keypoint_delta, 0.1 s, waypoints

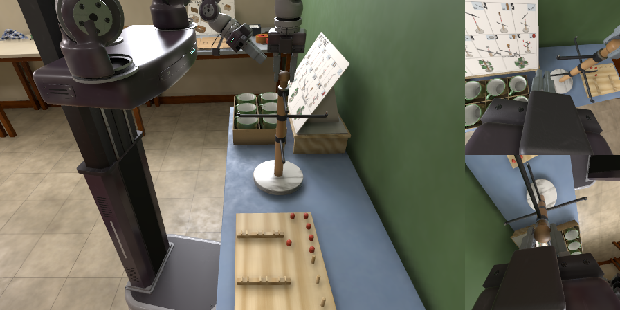R 133 309 799, 0 100 1, -98 0 21, 32. L 84 317 990, 73 63 -25, -32 -1 -95, 4. Base. Camera 686, -2 58 81, 100 4 0

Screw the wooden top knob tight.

R501500500478500483517499517 L500500500499500495502500503 B500500500
